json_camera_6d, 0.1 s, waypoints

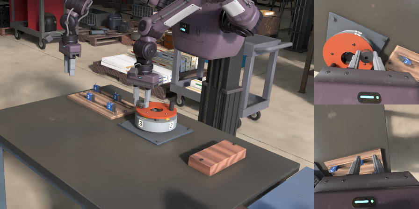R -361 -137 1722, -8 93 36, -59 -33 74, 32. L -59 -5 1559, -8 93 36, -89 -23 40, 32. Base. Camera 660, 8 -93 -36
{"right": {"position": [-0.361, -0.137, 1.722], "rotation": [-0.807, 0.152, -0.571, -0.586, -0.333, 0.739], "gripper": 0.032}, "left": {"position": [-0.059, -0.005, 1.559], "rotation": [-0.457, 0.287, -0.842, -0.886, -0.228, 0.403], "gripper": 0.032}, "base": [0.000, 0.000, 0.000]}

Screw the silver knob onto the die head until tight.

{"right": {"position": [-0.361, -0.137, 1.722], "rotation": [-0.811, 0.149, -0.566, -0.580, -0.336, 0.742], "gripper": 0.032}, "left": {"position": [-0.059, -0.005, 1.560], "rotation": [-0.453, 0.289, -0.844, -0.888, -0.226, 0.400], "gripper": 0.041}, "base": [0.000, 0.000, 0.000]}
